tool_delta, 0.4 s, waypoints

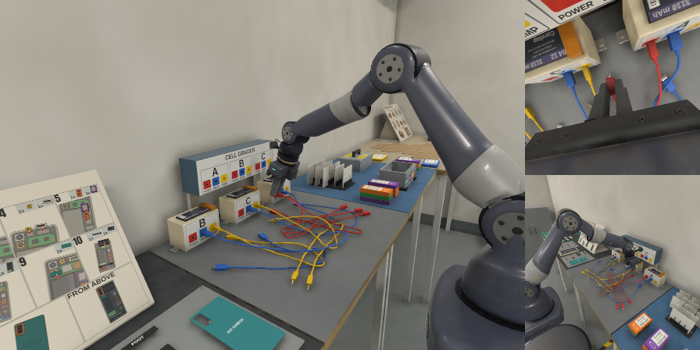R 32 332 933, -29 92 25, 65 0 76, 12. Base. Camera 410, -1 28 96, 100 4 0

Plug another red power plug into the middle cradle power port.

R504418501502503497488 B500500500
